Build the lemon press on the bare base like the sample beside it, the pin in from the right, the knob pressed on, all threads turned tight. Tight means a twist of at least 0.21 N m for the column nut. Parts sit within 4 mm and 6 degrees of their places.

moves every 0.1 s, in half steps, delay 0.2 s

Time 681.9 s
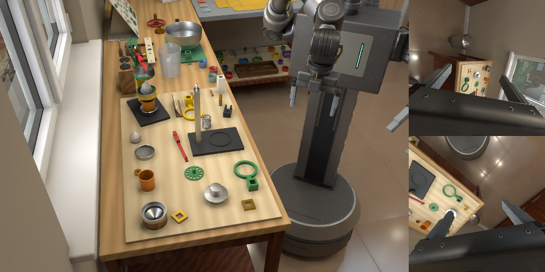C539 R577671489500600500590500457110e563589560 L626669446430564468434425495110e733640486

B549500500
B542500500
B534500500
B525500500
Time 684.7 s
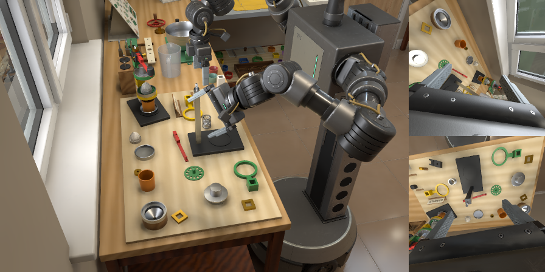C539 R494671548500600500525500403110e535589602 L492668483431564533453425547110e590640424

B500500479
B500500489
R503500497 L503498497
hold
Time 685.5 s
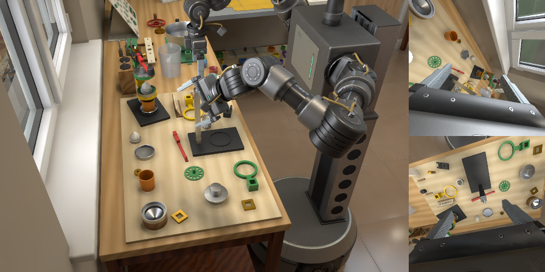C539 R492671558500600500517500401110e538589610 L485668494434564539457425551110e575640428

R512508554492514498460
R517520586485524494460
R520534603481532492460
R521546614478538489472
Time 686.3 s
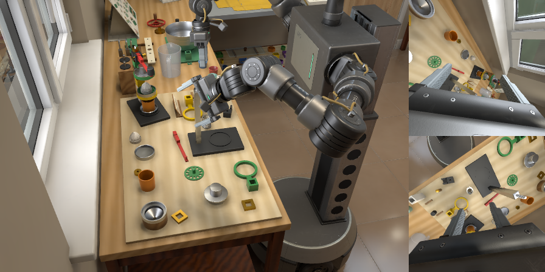C539 R497682587505598479482480404056e529590649 L484668494434564539457425551110e575640428

R522562610471550473500e505628684
R523562606474548471500e530628667
R526564604475548468500e550634651
R524564602475546464500e566628632
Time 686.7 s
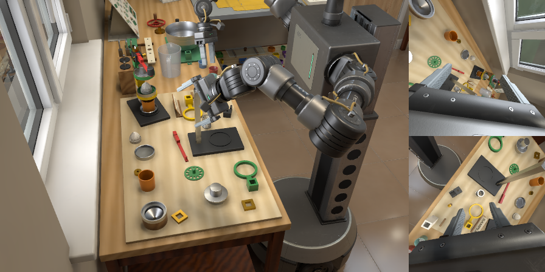C539 R502694608510590458447469421056e526611687 L484668494434564539457425551110e575640428

R524566602475542464500e579622612
R524570604476540462500e587610596
R524570600478536462500e584598572
R523572598480532463500e576584554
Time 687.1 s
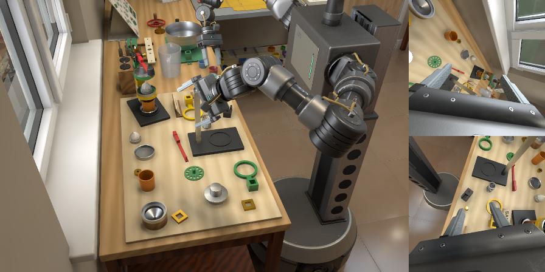C539 R507708629515578439419474447056e539637715 L484668494434564539457425551110e575640428

R524576592483528465500e564564535
R523574579486522470500e546548525
R521566562489518475500
R516550538493512484500
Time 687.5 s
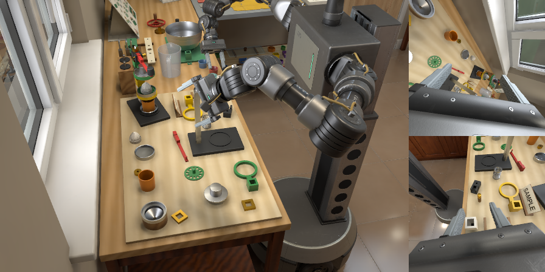C539 R513724650518563424405493471056e557657728 L485668494434564539457425551110e575640428

R510534521498506491500
hold
R500506500
R500500498500500500500
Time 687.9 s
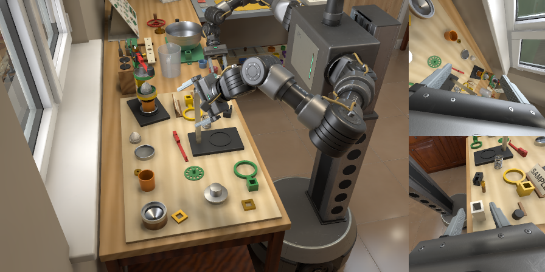C539 R515732656519559421403500477056e559660729 L484668494434564539457425551110e575640428

R500500500
hold
R501512494500500500494
R506534481
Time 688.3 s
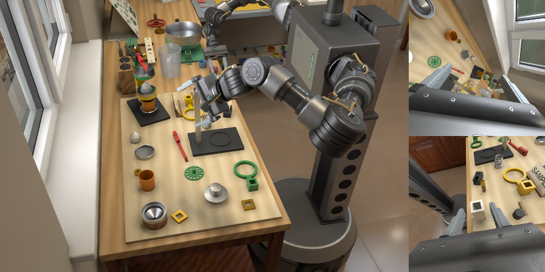C539 R515732656519559421403500477056e559660728 L484668494434564539457425551110e575640428

R508552473
R509558471
R506554475
R505542479
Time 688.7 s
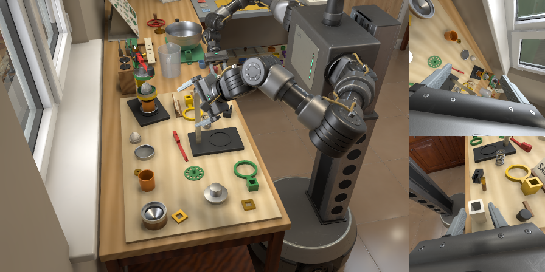C539 R516739652519559421403500476050e556661727 L485668494434564539457425551110e575640428

R503526486
hold
hold
hold
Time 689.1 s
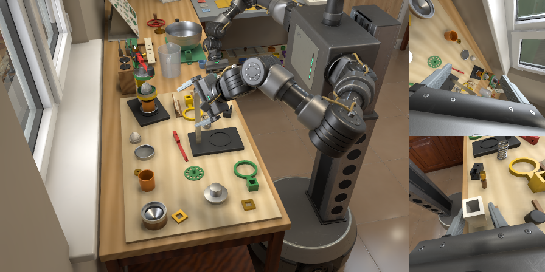C539 R517747648519558421403500477050e551664725 L484668494434564539457425551110e575640428

hold
R500500500500500500474
hold
hold
hold
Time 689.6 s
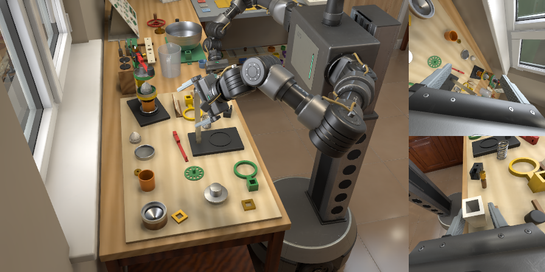C539 R517747648519559421403500477044e551664725 L484668494434564539457425551110e575640428

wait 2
R500496498
R498474491500500500490
R495446478
R487420450
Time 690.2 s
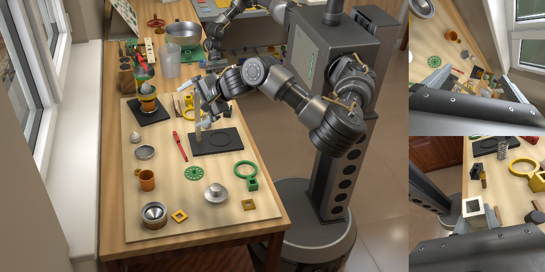C539 R517746648519559421403500477032e551664725 L484668494434564539457425551110e575640428

R480406424
R475400404500502500500
R472400397
R474404398
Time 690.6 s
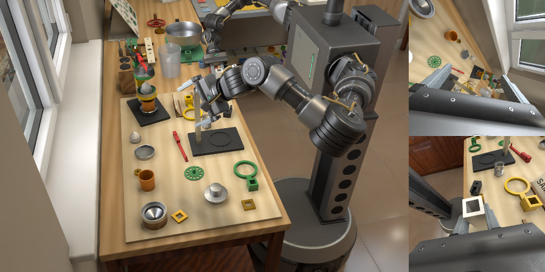C539 R514730637519559421403500477032e551661725 L485668494434564539457425551110e575640428

R472404397
R473406395498502500500
R471406393
R473410393500502500500
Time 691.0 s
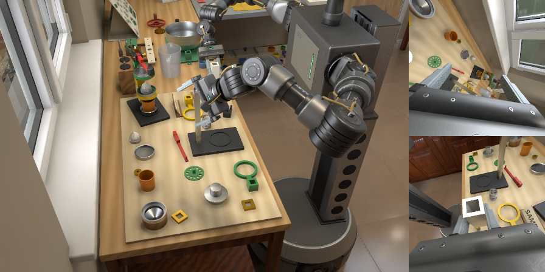C539 R508711616518559421402500478032e541655719 L485668494434564539457425551110e575640428

R471410391500502500500e432450431
R471412391e434446419
R471414391498504502500e441448415
R470418387
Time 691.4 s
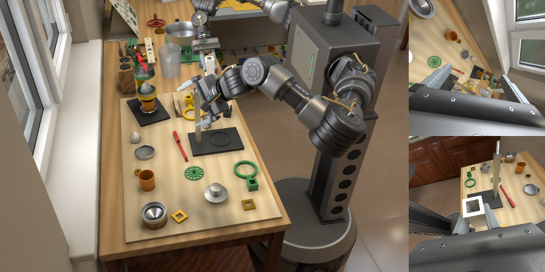C539 R502693594517559421402501479032e527647706 L484668494434564539457425551110e575640428

R471420385
R469428384500502500500
R469434384
R474454398
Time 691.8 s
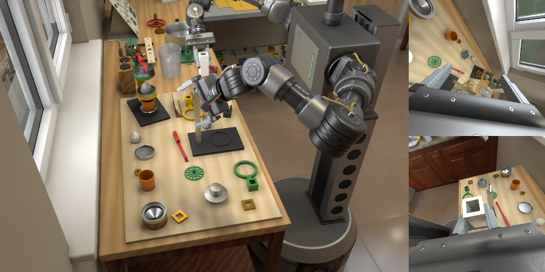C539 R496675568516559421402500480032e512634683 L484668494434564539457425551110e575640428

R478474415
R484498445
R489512467
R495518487
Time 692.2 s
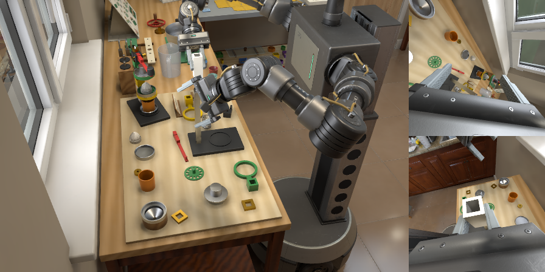C539 R491668552516559421402500481032e508630668 L484668493434564539457425551110e575640428

R499516496
R500510502
hold
hold
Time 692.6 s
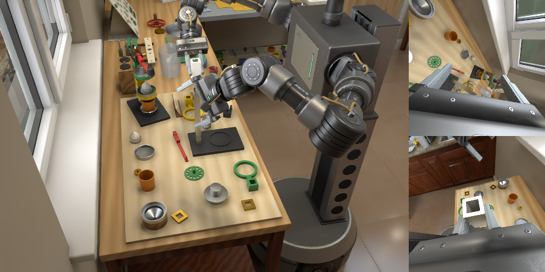C539 R490672549515559420402500481032e506632664 L484668494434564539457425551110e575640428

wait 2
R502518500500502500500e500502502
R502538500
R502546500
R500540502
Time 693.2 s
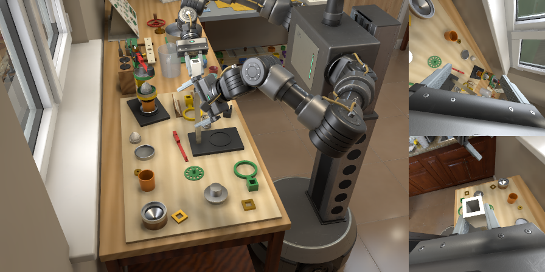C539 R490673549515559420402500481032e506632664 L484668494434564539457425551110e575640428

R500530500
R500528500
R500534500
R500544500
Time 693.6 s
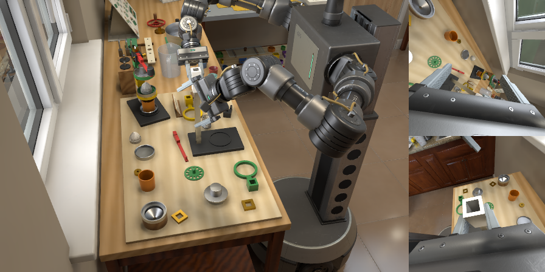C539 R490681549515558420402500482032e505637664 L484668494434564539457425551110e575640428

R500564500
R500582500
R502596500
R502602500
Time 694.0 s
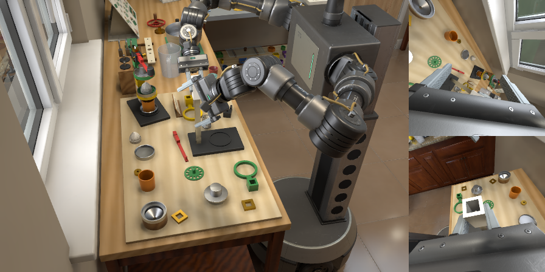C539 R490690549515559420402500482032e503642664 L485668494434564539457425551110e575640428

R500604500e494558492
R500602500
R500602500
R500600500
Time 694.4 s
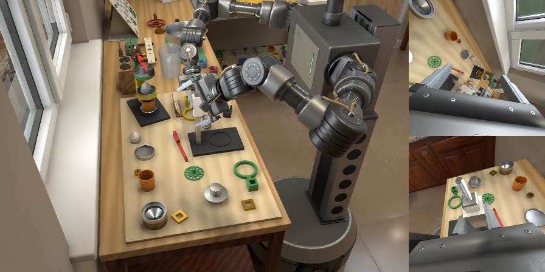C539 R491710549515558420402500482032e501654663 L484668494434564539457425551110e575641428

R502594500
R500582500
R500562500
R502548500
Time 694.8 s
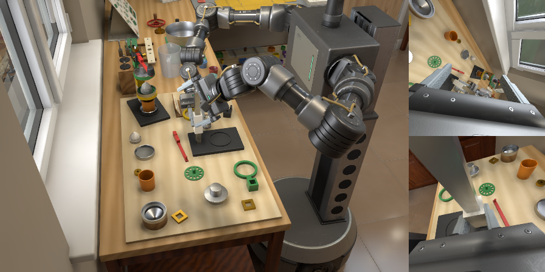C539 R491731549515558420402500482032e501667660 L484668494434564539457425551110e575641428

R500532500
R500524500
hold
hold
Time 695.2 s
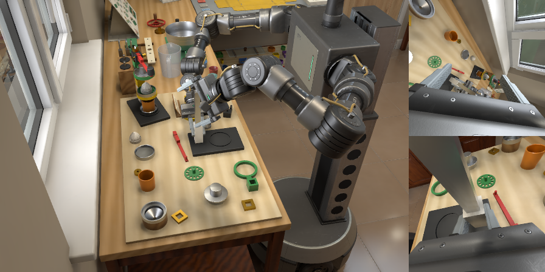C539 R491741549515559420402500482032e501674659 L484668494434564539457425551110e575641428

hold
R500472500
R500442500
R500404500
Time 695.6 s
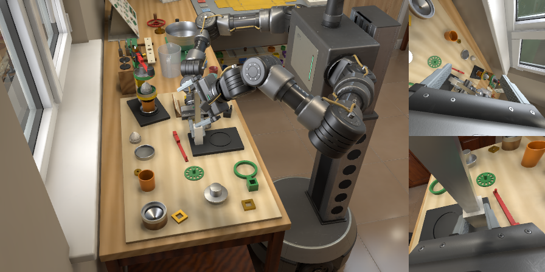C539 R491743549515559420402500482032e501675658 L484668494434564539457425551110e575641428

R500382500
R500370500
R500364500
R500362500e508410510
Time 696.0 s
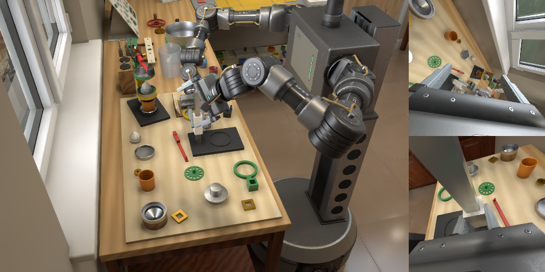C539 R490727549514559420402500482032e501665661 L484668494434564539457425551110e575641428

R500364500
R500368500
R500376500
R500398500
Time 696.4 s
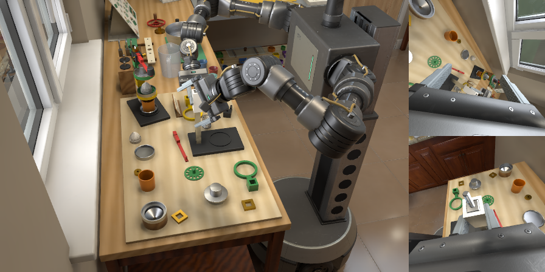C539 R490696549515559420402500482032e503644664 L484668494434564539457425551110e575641428

R500420500
R500444500
R500460500
R500474500
